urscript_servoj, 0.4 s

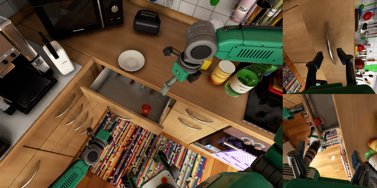R joints 151 28 51 99 -40 -83 49, 433 -187 382, 0 0 -100, 0 -100 0, 116. L joints 67 43 82 107 -48 11 27, 537 61 52, 52 -83 -22, 11 -19 98, 42. Torso joints 216. Base. Camera 275 103 872, 35 -28 -89, -53 -85 5
servoj([2.6299, 0.4914, 0.8937, 1.7304, -0.6948, -1.4555, 0.8599]) # right
rq_move(0) # right
servoj([1.1722, 0.7587, 1.4225, 1.8595, -0.8393, 0.1900, 0.4639]) # left
rq_move(163) # left
set_torso([0.216])
set_base([0.000, 0.000, 0.0000])

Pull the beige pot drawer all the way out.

servoj([2.6300, 0.4895, 0.8944, 1.7302, -0.6940, -1.4554, 0.8610]) # right
servoj([1.1622, 0.6859, 1.4323, 1.7879, -0.8399, 0.1935, 0.4680]) # left
rq_move(251) # left
set_base([0.000, 0.000, -0.0004])
